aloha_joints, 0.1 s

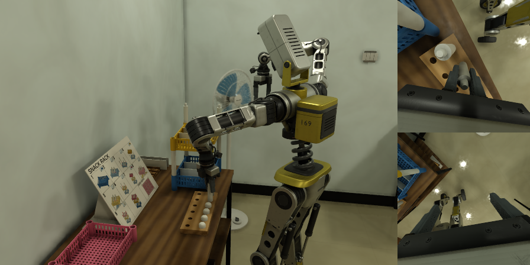R joints -21 133 29 113 -53 77 -143, 377 -278 388, 0 0 -100, 0 -100 0, 110. L joints 83 77 -123 126 -110 54 -50, 271 283 82, -4 -14 -99, -97 22 0, 22. Torso joints 471. Base. Camera -735 1477 867, 63 -71 -32, -74 -67 -1
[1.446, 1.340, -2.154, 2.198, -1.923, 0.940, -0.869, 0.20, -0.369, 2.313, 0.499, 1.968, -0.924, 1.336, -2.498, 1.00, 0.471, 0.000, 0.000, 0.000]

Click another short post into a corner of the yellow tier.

[1.462, 1.358, -2.142, 2.218, -1.908, 0.965, -0.877, 0.00, -0.368, 2.313, 0.499, 1.969, -0.924, 1.336, -2.498, 1.00, 0.471, 0.000, 0.000, 0.000]
